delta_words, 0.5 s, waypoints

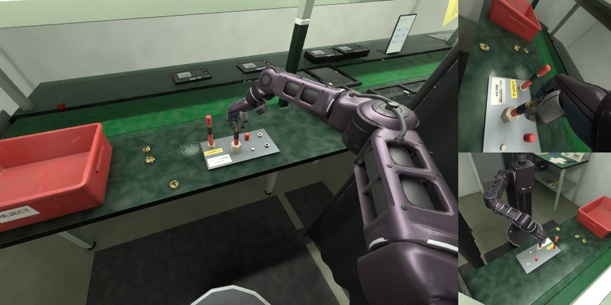R 24 395 497, 1 100 0, -93 1 37, 7, tips 13 25 104, 13 54 105, 5 36 62, -8 33 55, -18 33 50. Camera 1277, -1 72 69, 100 1 0

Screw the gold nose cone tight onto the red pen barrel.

R left 1 ccw 6 close 7t501512497i502488497m500501496r500500497l501500498
